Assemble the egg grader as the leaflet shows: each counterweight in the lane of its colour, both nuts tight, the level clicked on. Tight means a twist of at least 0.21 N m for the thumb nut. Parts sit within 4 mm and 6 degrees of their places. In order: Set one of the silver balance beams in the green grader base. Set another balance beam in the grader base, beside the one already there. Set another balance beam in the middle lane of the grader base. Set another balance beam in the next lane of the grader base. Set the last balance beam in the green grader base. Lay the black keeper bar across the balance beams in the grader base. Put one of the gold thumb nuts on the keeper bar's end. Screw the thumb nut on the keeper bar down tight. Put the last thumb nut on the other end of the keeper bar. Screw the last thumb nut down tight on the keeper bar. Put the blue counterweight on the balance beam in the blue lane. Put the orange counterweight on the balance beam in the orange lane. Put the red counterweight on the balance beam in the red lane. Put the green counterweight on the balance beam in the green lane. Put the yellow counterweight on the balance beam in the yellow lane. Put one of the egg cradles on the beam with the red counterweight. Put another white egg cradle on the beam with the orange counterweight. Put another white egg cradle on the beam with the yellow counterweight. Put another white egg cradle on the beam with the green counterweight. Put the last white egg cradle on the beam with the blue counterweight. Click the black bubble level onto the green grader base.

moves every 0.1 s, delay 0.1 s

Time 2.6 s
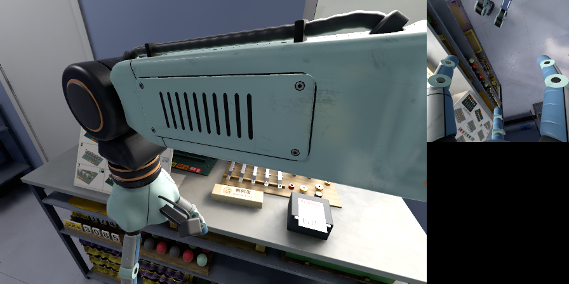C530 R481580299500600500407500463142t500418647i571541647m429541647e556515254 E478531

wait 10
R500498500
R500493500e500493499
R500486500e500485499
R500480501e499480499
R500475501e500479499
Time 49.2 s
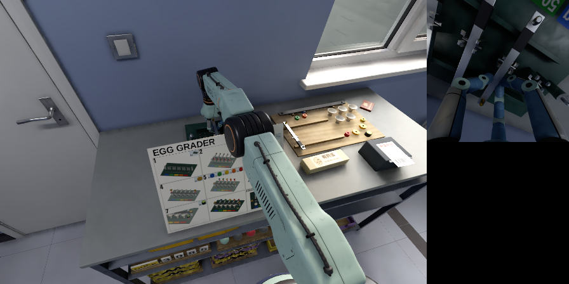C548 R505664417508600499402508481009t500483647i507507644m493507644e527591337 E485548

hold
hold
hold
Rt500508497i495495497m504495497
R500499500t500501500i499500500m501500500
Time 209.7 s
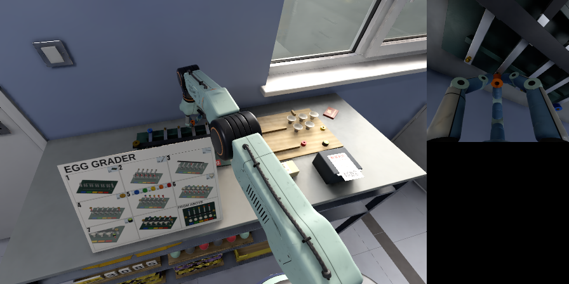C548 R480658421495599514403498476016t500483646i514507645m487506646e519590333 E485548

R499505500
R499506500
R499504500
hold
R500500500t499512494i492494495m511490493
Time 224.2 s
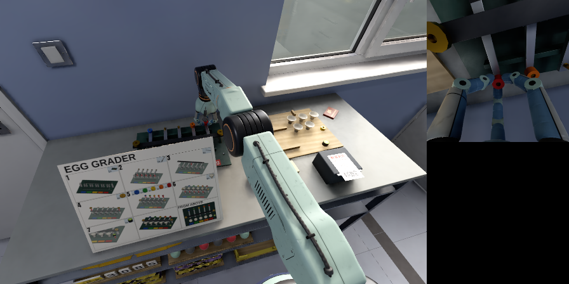C548 R496661424497599511415492552015t500485646i514508646m487507646e526590336 E485548

Rt500511494i485491491m514493492
Rt500504498i493496497m506497497
R500499500t500499500i501500500m499500500
R500497500t500497500i502501500m498501500
R500490500i502502500m498501500
R501482500t500500499i500500499m500500499
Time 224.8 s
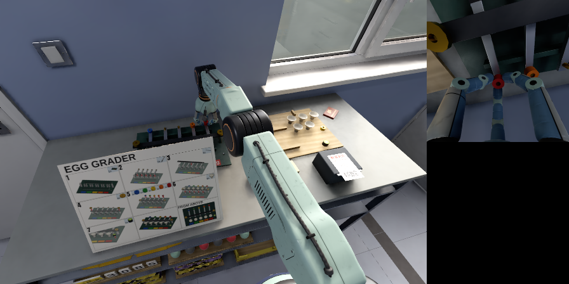C548 R495660424497599510415492552020t500482646i516509646m485508646e526590336 E485548

R506472500t500496500i504502500m496503500
R515468501500501500500t500495501m495503501
R534478503499503500500t500495501i504502501m495503501
R552491505498504500500t500497501i502502501
R561498505498504500500m498501500
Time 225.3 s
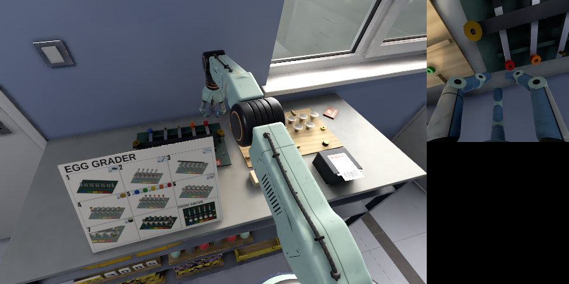C548 R506647425497599510417492555030t500477646i520511646m480511646e530580336 E485548

R563500505498505499500
R564500506498505499500t500499500
R563501506498504499500
R560505505498504499500
R556512505498504499500
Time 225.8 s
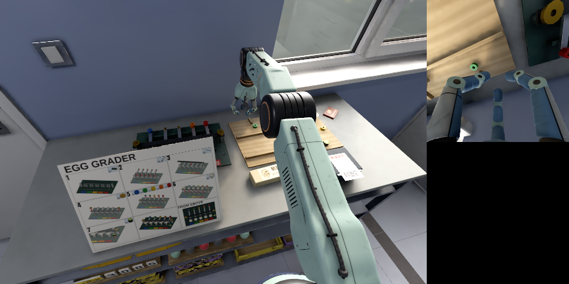C548 R540647429498600507421495561032t500476647i521512647m479512646e547577338 E485548

R539524503499503499500
R521533502499502499500
R506529501
R502522500
R500510500
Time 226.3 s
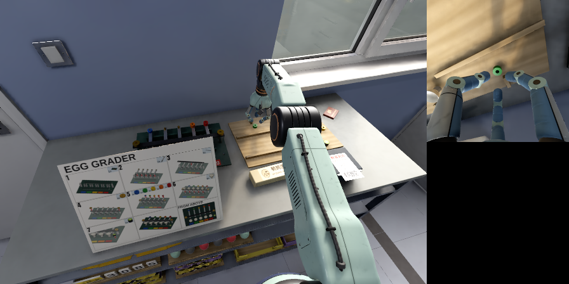C548 R555660430500600504424497565032t500475647i521512647m479512646e556589340 E485548

hold
hold
hold
R500508501
R501517501
R501520500
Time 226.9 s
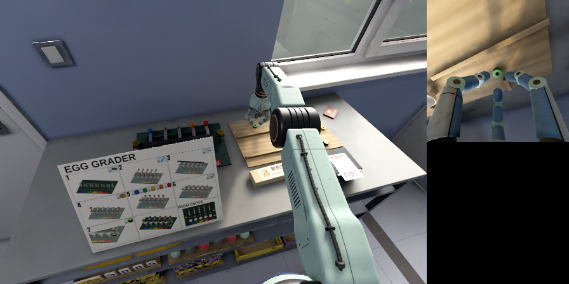C548 R555663430500600505424497565032t500475647i521512647m479512646e556591341 E485548

R500516501t500505500i496497500m504498500
R500510500
R500505500t500505500i496497500
Rt500505500i495497500m504498500
R500502500m504498500
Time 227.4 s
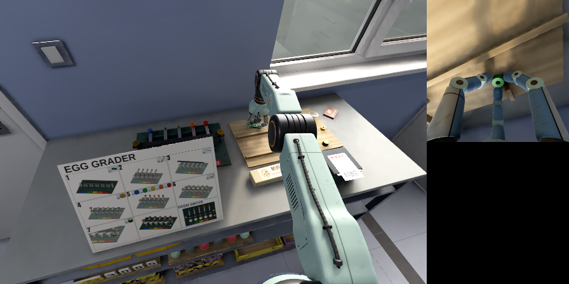C548 R555670430500600505424497565024t500480647i517510647m482510646e556595341 E485548

Rt500502499i498499499m501499500
Rt500507497i492495496m507496497
Rt500512494i486492491m513492492
Rt500516493i481490489m518490489
hold
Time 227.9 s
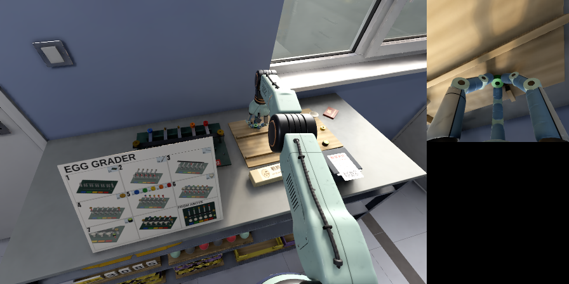C548 R555670430500600504424497565017t500483646i513507646m485508646e556595341 E485548

R499501501i483492490
hold
R499500501
R499492501
R500482501
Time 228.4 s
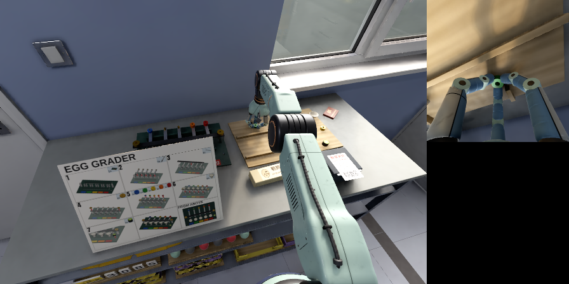C548 R555670430500600505424497565015t500484646i513506645m486508645e556596341 E485548

R500467500
R497459499
R483456500501497500500t500509496i488496494m511492494
R466461500502494500500
R449477499503492500500
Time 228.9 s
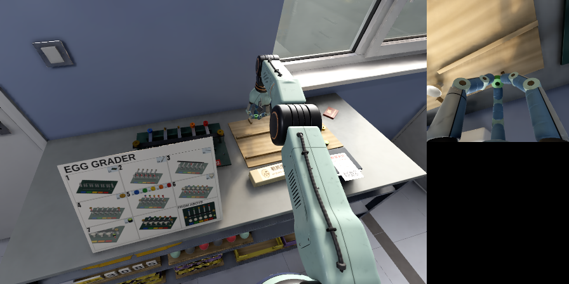C548 R552653430500600506423496563015t500484646i513506645m486509645e554586340 E485548

R439491498503491501500
R436499499504491501500
R438501500504491501500t500510495i487495494m513492493
R445500499503491501500
R454500499503493500500
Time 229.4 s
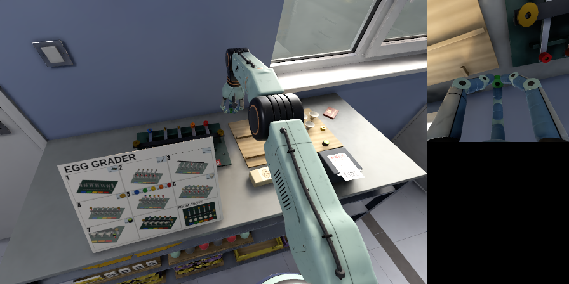C548 R521647430497599512413492549016t500484646i513507645m485508646e539579337 E485548

R466500500502495500500
R478500500502496501500
R490501500
Rt500511495i485494492m514492492
hold
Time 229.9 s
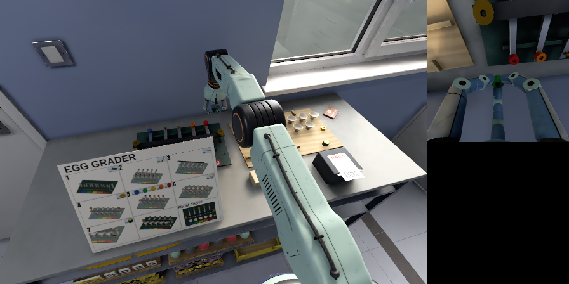C548 R504647429496599515409490541016t500484646i513507646m485508646e531582336 E485548

R500500500
Rt500510495
B500502500
B500507500
B500512500
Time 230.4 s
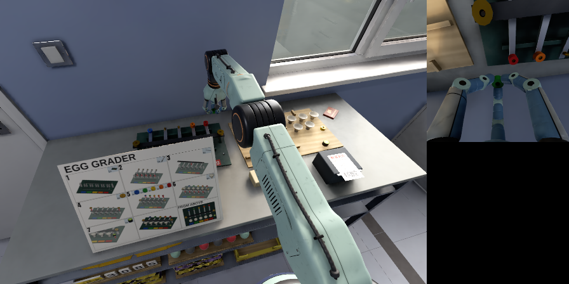C548 R504647429495599515409489541015t500484646i513507646m486509646e531582336 E485548

B500517500
B500522500
B500526500
B500529500
B500531500
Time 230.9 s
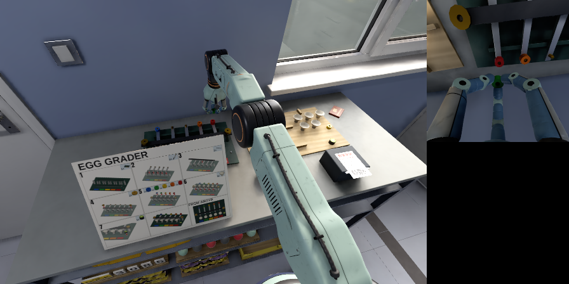C548 R504647429495599515409489541015t500484646i513507646m486509646e531582336 E485548

Ri486495492 B500534500
B500536500
B500536500
B500537500
B500537500
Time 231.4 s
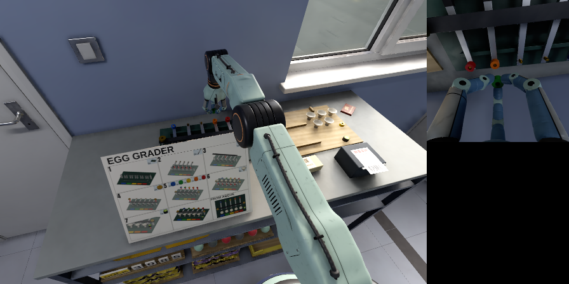C548 R504647429496599515409490541015t500484646i512507645m485509646e531582336 E485548

Rt500511494i485495492m515491491 B500536500
B500534500
B501531500
B501528500
B500525500
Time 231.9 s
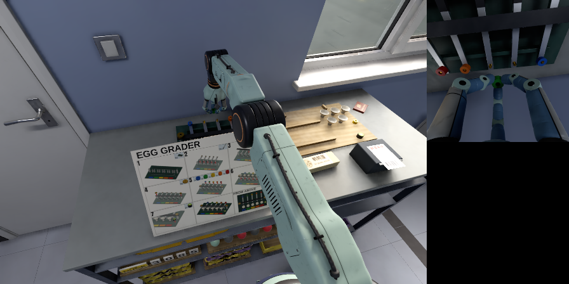C548 R504647429496599515409490541015t500485645i512508645m485509646e531582336 E485548

B500521500
B500516500
B500510500
B500506500
hold
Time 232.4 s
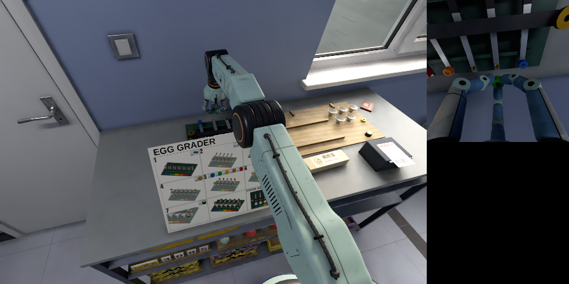C548 R504647429496599515409490541015t500485645i512508645m485509646e532582336 E485548

hold
Rt500510495i485494492m517491491
hold
hold
R500505500
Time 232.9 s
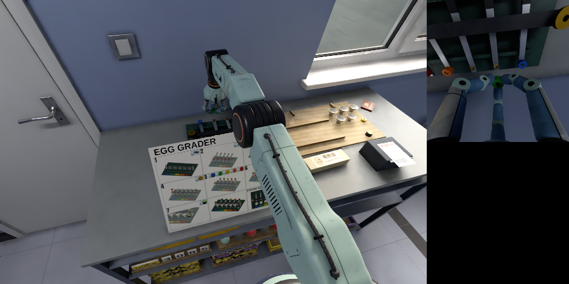C548 R504647429495599515409490541015t500485645i512508645m485509646e531582336 E485548

R500511500
R501516501
R501518501
R500516501
R500512500
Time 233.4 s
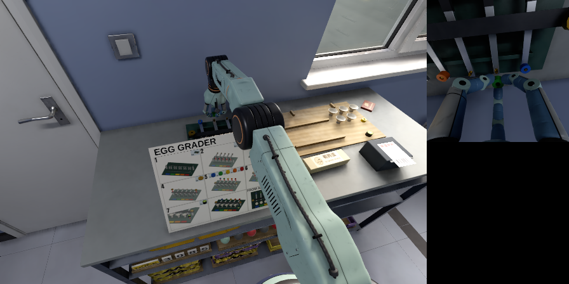C548 R505653430496599515409490541015t500485645i512508645m485509646e531585337 E485548

R500506500
hold
R500500500
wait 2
R501502500
R501504501
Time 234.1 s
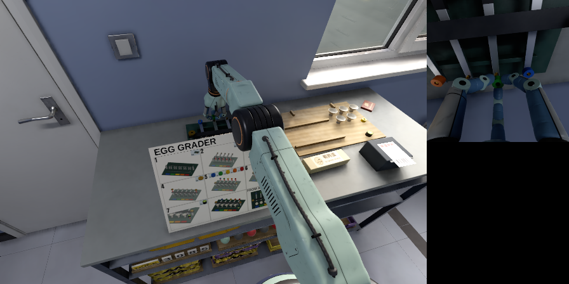C548 R505656430496599515409490541015t500485645i512508645m485509646e531586337 E485548

R501505501
R501506500
R501506500
R500506500t499509496m517491490
R499506500
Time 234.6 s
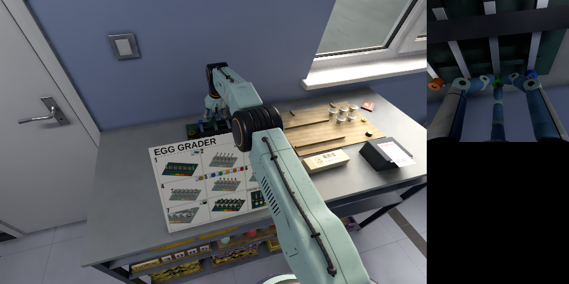C548 R505659430496599515409490541015t500485645i512508645m485509646e531587337 E485548

R499506500
hold
hold
hold
Rt500506497i492497496m510495495
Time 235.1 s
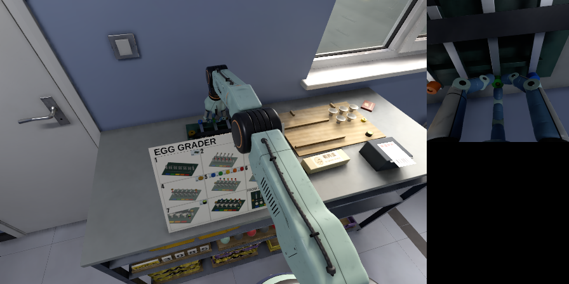C548 R505661430496599515409490541015t500485646i512508645m486509646e531589337 E485548

R500499500t500501500i499500500m501499500
Rt500498500i502501500m498501500
R500497500t500496500i503502500m497502500
R500492500m497502499
R500485500m498501500
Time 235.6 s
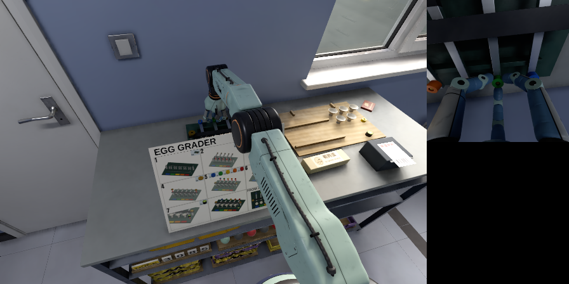C548 R505660430496599515409490541021t500481646i515509646m483511646e531588337 E485548

R500477500t500498500i503501500
R500473500t500498501i503501501m499500501
R500476500t500498501i503501501
R500483500
R500491500t500499500m499500500
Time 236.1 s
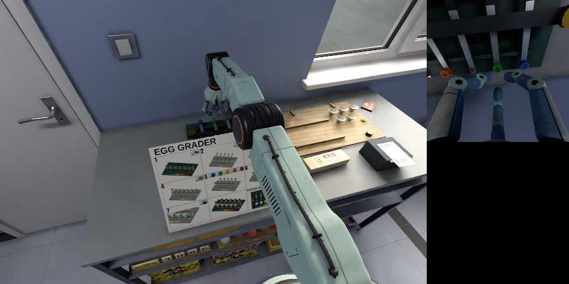C548 R505648430495599515409489541028t500478647i519511647m481511646e531585337 E485548

hold
hold
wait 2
B500498500
B500494500
B500491500
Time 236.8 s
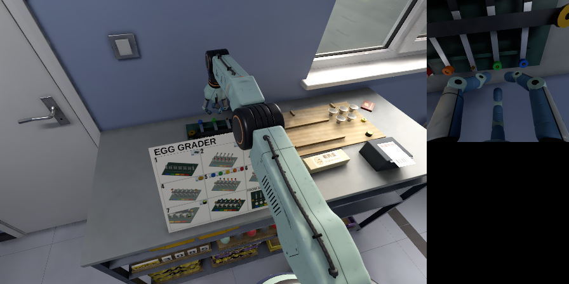C548 R505647430496599515409490541029t500478647i519511647m480511646e532585337 E485548

B500487500
B500483500
B500480500
R501500500 B500477500
B500474500
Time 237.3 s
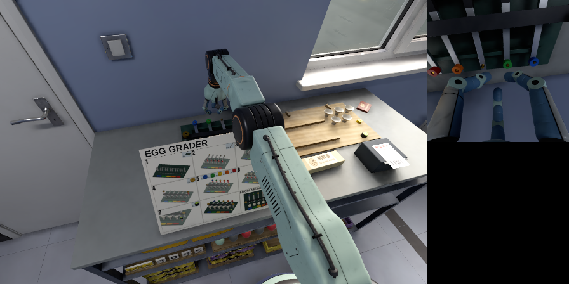C548 R505647430496599515409490541029t500478647i519511647m480511646e532585337 E485548

B499471500
B499468500
B500466500
B500465500
B500464500
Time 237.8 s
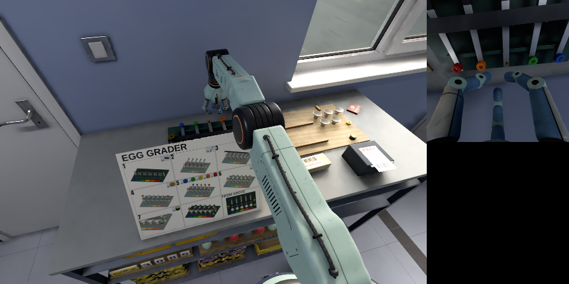C548 R505647430496599515409490541029t500478647i519511647m480511646e531584337 E485548

B500463500
B500462500
B499461501
B499461501
B500462500
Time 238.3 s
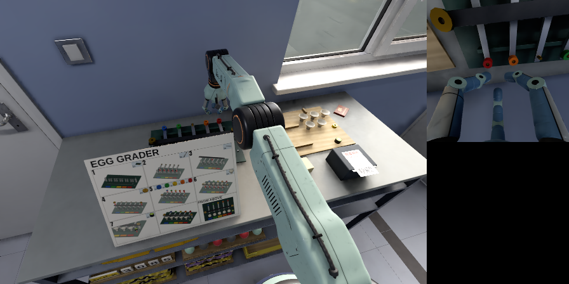C548 R505647430496599515409490541029t500478647i519511647m480511646e532584337 E485548

B500463500
B500463500
B500466500
B499467500
B499470500
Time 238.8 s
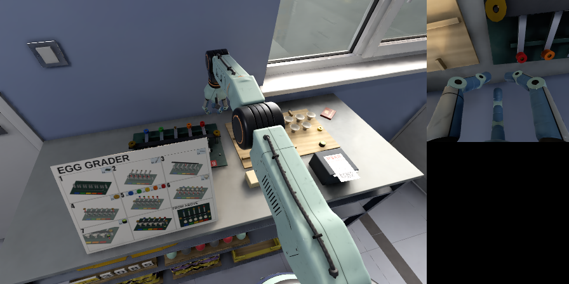C548 R505647430495599515409489541029t500478647i519511647m480511646e531584337 E485548

B500472500
B500475500
B500478500
B500482500
B500485500
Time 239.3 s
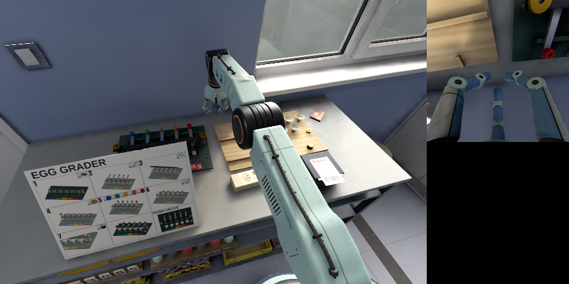C548 R505647430495599515409489541029t500478647i519511647m480511646e531584337 E485548

B500489500
B500492500
hold
hold
hold
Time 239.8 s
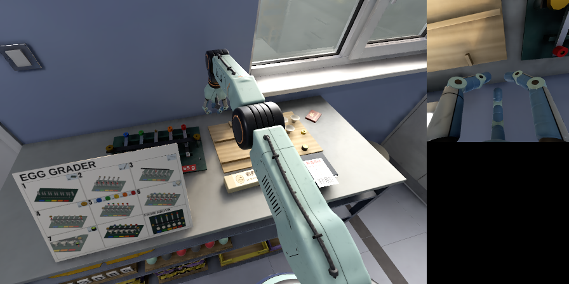C548 R505647430495599515409489541029t500478647i519511647m480511646e531584337 E485548

hold
hold
R502500500t500499500i501501500
R508500499t500498500i502501500m499501500
R516500498499501500500
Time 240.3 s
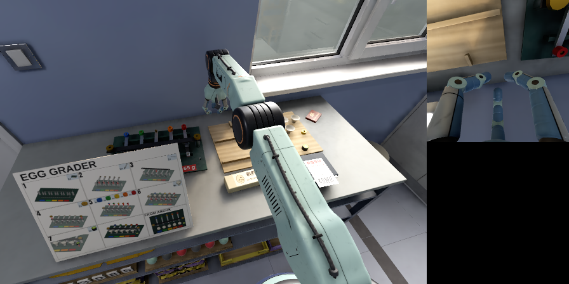C548 R505647430495599515409490541029t500477647i519511647m480511646e531584337 E485548

R528499498499502500500
R539500497499503500500
R548499495499503500500
R556499495498503499500
R559499495498504499500
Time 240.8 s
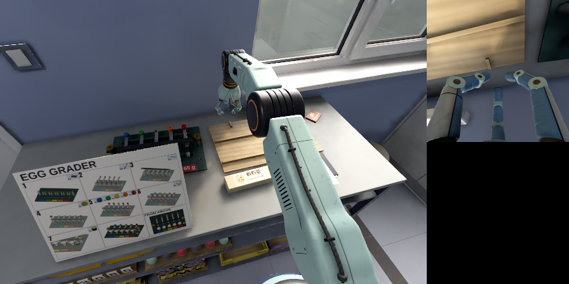C548 R522647428496599514411490545032t500476647i521512647m479512646e540572335 E485548

R560500494498504499500
R560500494498504499500
R561500494498504499500
R561500495498504499500
R561500494498504499500
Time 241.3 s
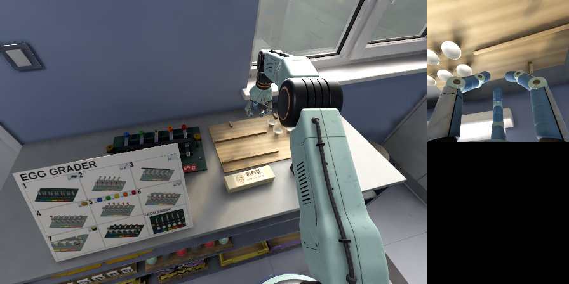C548 R555647426498599511414493551032t500476647i521512647m479512646e556566334 E485548

R560500494498504499500
R560500495498504499500
R561500495498504499500
R560502494498504499500
R558506494498503499500
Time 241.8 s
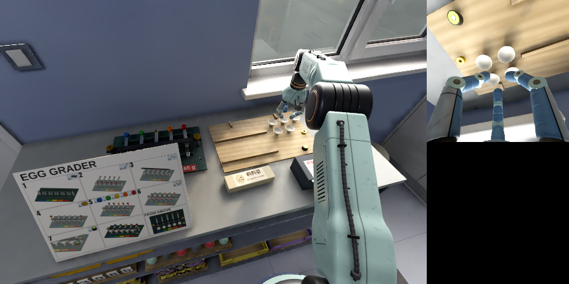C548 R588647423500600507418496558032t500476647i521512647m479512646e572570334 E485548

R552514495498503499500
R536524497
R519531499499501499500
R506527500
R501520500
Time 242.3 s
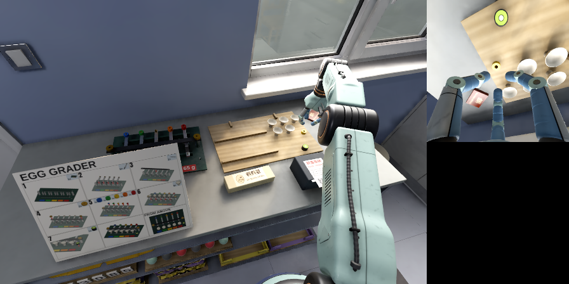C548 R611656421501600504421498561032t500476647i521512647m479512646e584587336 E485548

R500510500
hold
hold
hold
R501508499499500501500
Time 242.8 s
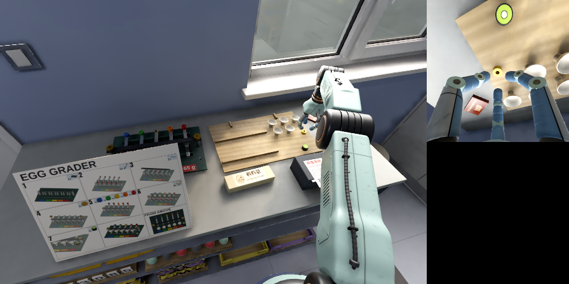C548 R611662421501600504421499561032t500476647i521512647m479512646e584589336 E485548

R501516498
R501520498
R500516499t500505500i495497500m504497500
R500511500
R500504500t500505500
